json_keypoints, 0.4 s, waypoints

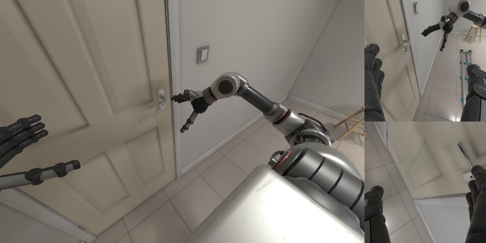R 514 -354 1063, 58 45 -68, 81 -39 43, 126, tips 0 -76 145, 23 74 146, 0 74 146, -23 74 147. L 440 43 1216, 28 -94 -17, -95 -26 -14, 126, tips 0 76 145, 23 -74 147, 0 -74 147, -23 -74 147. Camera 116 -52 1453, 59 -47 -66, -62 -79 0
{"right": {"points": [444.8, -407.4, 1145.3, 454.8, -325.1, 1031.9, 573.5, -382.2, 1094.9], "thumb": [0.0, -75.5, 145.0], "index": [23.0, 74.2, 146.5], "middle": [0.0, 74.1, 146.4], "ring": [-23.0, 73.8, 146.6]}, "left": {"points": [406.3, 156.2, 1236.2, 370.7, 23.7, 1206.0, 510.1, 62.1, 1226.6], "thumb": [0.0, 75.8, 144.9], "index": [23.0, -74.1, 146.5], "middle": [0.0, -74.1, 146.5], "ring": [-23.0, -74.1, 146.5]}}

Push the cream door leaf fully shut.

{"done": true}
